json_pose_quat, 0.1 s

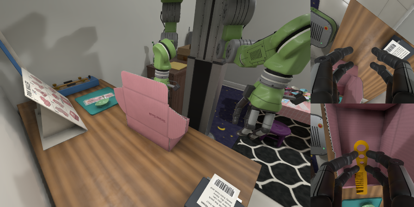R 525 96 912, 12 1 -99, 98 15 12, 15, tips 18 -15 146, 18 16 146, -18 13 146, -18 -14 146. L 504 441 989, 7 -10 -99, 85 52 1, 37, tips 18 26 146, 18 -27 146, -18 -27 147, -18 26 146. Base. Camera 929 478 1287, -60 -60 -54, -70 71 -1
{"right": {"position": [0.525, 0.096, 0.912], "rotation": [0.044, 0.649, 0.758, 0.044], "gripper": 0.015, "thumb": [0.018, -0.015, 0.146], "index": [0.018, 0.016, 0.146], "middle": [-0.018, 0.013, 0.146], "ring": [-0.018, -0.014, 0.146]}, "left": {"position": [0.504, 0.441, 0.989], "rotation": [0.053, 0.488, 0.871, -0.025], "gripper": 0.037, "thumb": [0.018, 0.026, 0.146], "index": [0.018, -0.027, 0.146], "middle": [-0.018, -0.027, 0.147], "ring": [-0.018, 0.026, 0.146]}, "base": [0.000, 0.000, 0.000]}

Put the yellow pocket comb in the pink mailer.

{"right": {"position": [0.526, 0.120, 0.885], "rotation": [0.039, 0.669, 0.741, 0.042], "gripper": 0.000, "thumb": [0.018, -0.009, 0.143], "index": [0.018, 0.006, 0.142], "middle": [-0.018, 0.001, 0.141], "ring": [-0.018, -0.001, 0.141]}, "left": {"position": [0.504, 0.442, 0.988]}}
